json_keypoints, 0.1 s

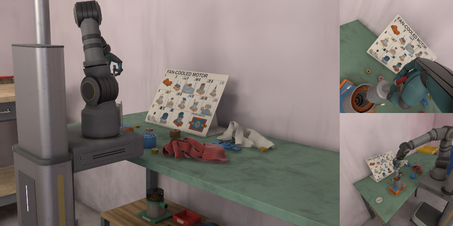R 346 320 258, 0 0 -100, 98 -21 0, 1, tips 14 29 91, 16 47 93, 5 38 52. Base. Camera -707 -1181 463, 67 72 -20, 73 -68 1
{"arm": {"points": [345.8, 320.4, 378.3, 335.6, 322.4, 258.3, 356.4, 318.0, 258.3], "thumb": [14.3, 28.5, 90.7], "index": [15.6, 47.0, 92.6], "middle": [5.2, 37.8, 52.5]}, "base": [0.0, 0.0, 0.000]}

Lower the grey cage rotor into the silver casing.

{"arm": {"points": [337.3, 319.9, 373.6, 332.7, 322.7, 253.3, 352.6, 318.4, 254.2], "thumb": [18.2, 50.5, 75.7], "index": [20.5, 26.1, 73.6], "middle": [5.2, 37.8, 52.4]}, "base": [0.0, 0.1, 0.000]}
